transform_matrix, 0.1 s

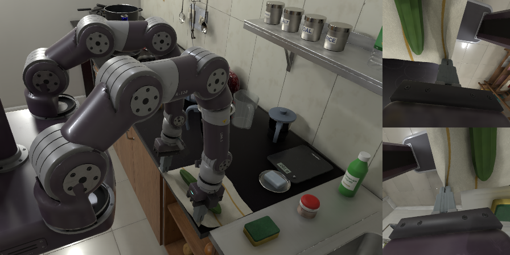R 379 -115 60, -17 0 -99, 99 0 -17, 2. L 375 142 41, -17 0 -99, -99 1 17, 2. Base. Camera 56 -612 789, 40 72 -57, 89 -45 6
right matrix: 0.001 0.985 -0.170 0.379 1.000 -0.001 -0.001 -0.115 -0.002 -0.170 -0.985 0.060; gripper: 0.002
left matrix: -0.010 -0.986 -0.166 0.375 -1.000 0.009 0.002 0.142 0.000 0.166 -0.986 0.041; gripper: 0.002
base: 0.000 0.000 0.000

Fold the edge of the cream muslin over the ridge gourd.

right matrix: 0.002 0.987 -0.162 0.403 1.000 -0.002 -0.002 -0.117 -0.002 -0.162 -0.987 0.076; gripper: 0.000
left matrix: -0.010 -0.984 -0.178 0.386 -1.000 0.009 0.003 0.142 -0.002 0.178 -0.984 0.060; gripper: 0.000
